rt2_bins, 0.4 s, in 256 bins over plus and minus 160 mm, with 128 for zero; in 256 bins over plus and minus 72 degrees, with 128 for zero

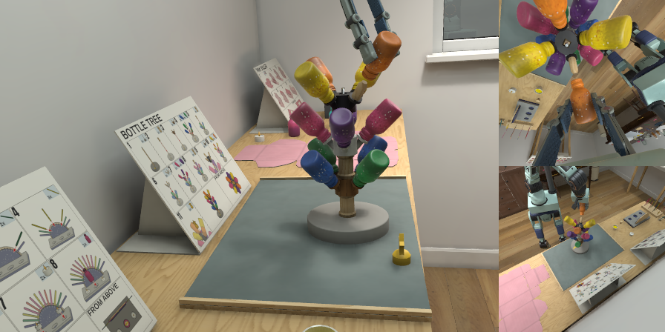R 380 322 385, -42 19 -89, -41 -91 0, 43. Base. Camera 58 1218 458, 55 -79 -28, -83 -55 -8

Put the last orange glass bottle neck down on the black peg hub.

0 128 128 127 128 128 127 195 128 128 128
